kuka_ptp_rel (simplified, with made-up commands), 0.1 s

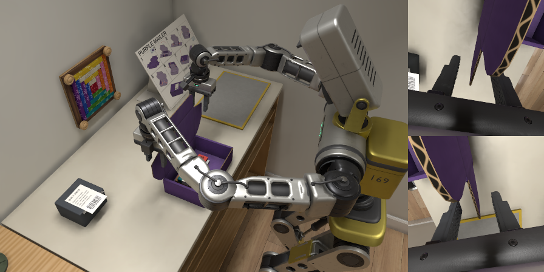R joints 93 22 -77 68 -92 102 -39, 547 -123 201, 3 3 -100, 100 -10 2, 44. L joints 92 24 -73 58 -97 104 -62, 577 180 201, 2 -4 -100, -99 10 -2, 45. Torso joints 364. Base. Camera 178 819 1010, 25 -68 -69, -94 -34 0

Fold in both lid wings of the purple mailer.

L: PTP_REL {A1 0.00, A2 -0.03, A3 -0.01, A4 -0.05, A5 -0.01, A6 0.00, A7 -0.03}
